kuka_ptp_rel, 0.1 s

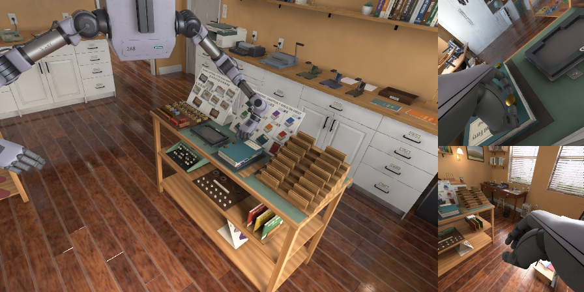R joints 5 65 81 117 -77 -41, 420 -479 307, -19 49 -85, 81 57 15, 14, tips 15 32 125, 22 62 125, 5 61 126, -11 40 66, -27 37 60. L joints -15 48 78 91 -72 -105, 257 491 51, 0 0 -100, -16 99 0, 10, tips 16 -28 108, 22 -62 109, 5 -45 62, -12 -42 56, -28 -40 51. Torso joints 628. Base. Camera 1257 -332 867, -69 45 -56, 50 86 8

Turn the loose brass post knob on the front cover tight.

R: PTP_REL {A1 0.24, A2 -0.09, A3 -0.15, A4 -0.15, A5 -0.18, A6 0.03}
R: GRIP(13.9)
L: PTP_REL {A1 -5.25, A2 2.01, A3 3.74, A4 2.76, A5 11.03, A6 9.15}
L: GRIP(11.9)
L: SET_thumb({thumb_x 0.1, thumb_y 2.5, thumb_z 0.2})
L: SET_index({index_x 0.1, index_y -2.6, index_z 0.3})
